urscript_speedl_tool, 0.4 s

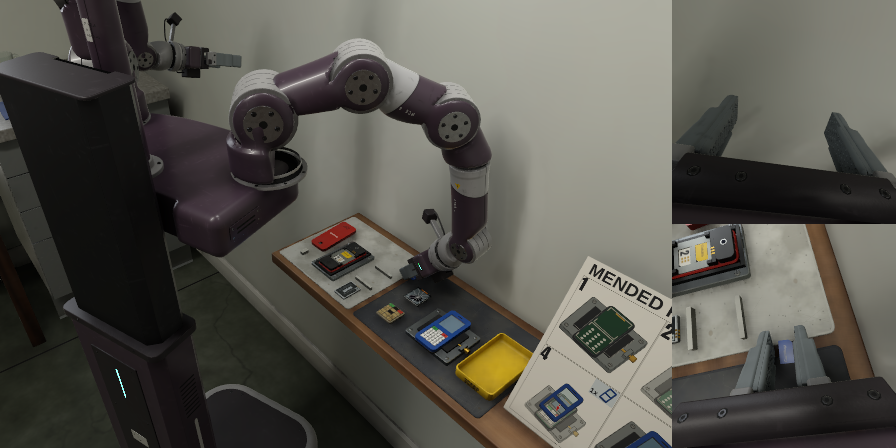R 167 806 972, -39 75 54, 81 0 58, 24. L -283 471 1399, 75 29 60, 66 -26 -70, 94. Base. Camera 821, 0 57 82, 100 0 0

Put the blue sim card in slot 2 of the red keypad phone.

speedl(in_tool([0.001, 0.000, -0.001, 0.00, 0.00, 0.00]), a=5) # right
rq_move(218) # right
speedl(in_tool([0.000, 0.000, -0.001, 0.00, 0.00, 0.00]), a=5) # left
rq_move(0) # left
set_base([0.000, 0.000, 0.000])
